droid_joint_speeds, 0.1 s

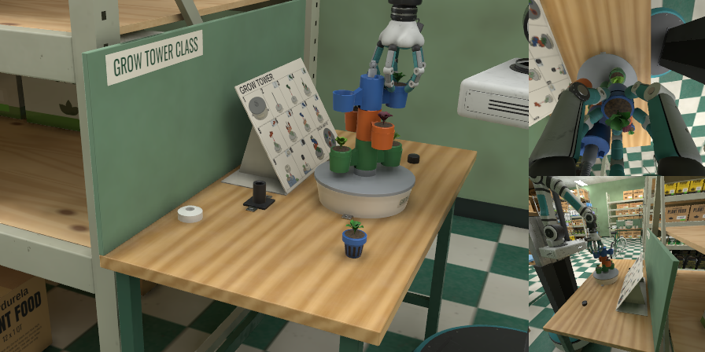R joints -19 -5 141 0 43 -111, 359 106 295, 0 0 -100, -64 77 0, 48, tips 0 -30 147, 31 -10 147, 20 28 147, -19 26 147, -29 -9 146. Torso joints 713. Base. Camera -341 1500 655, 58 -73 -37, -78 -62 2

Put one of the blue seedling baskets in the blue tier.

[0.01, -0.02, -0.01, 0.00, 0.03, -0.01, 0.70, 0.000, 0.000, 0.000, 0.000, 0.000, 0.000, 0.000, 0.000, 0.000, -0.005, 0.011, -0.006, 0.000, 0.000, 0.000, 0.000, 0.000, 0.000, 0.00]
